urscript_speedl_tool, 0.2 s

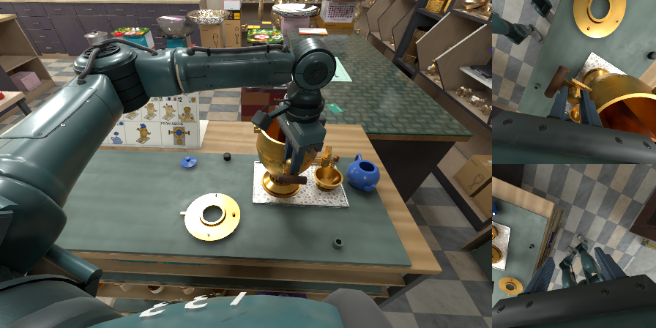R 386 232 85, 0 100 -1, 53 0 -85, 72. L 100 339 355, 0 100 1, -24 -1 97, 23. Base. Head 23 44. Camera 544, 0 70 72, 100 0 0

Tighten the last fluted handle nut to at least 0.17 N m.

speedl(in_tool([0.000, 0.000, 0.000, 0.00, 0.00, 0.00]), a=5) # right
rq_move(89) # right
speedl(in_tool([0.000, 0.000, 0.000, 0.00, 0.01, -1.12]), a=5) # left
rq_move(167) # left
set_base([0.000, 0.000, 0.00])
set_head([0.00, 0.00])
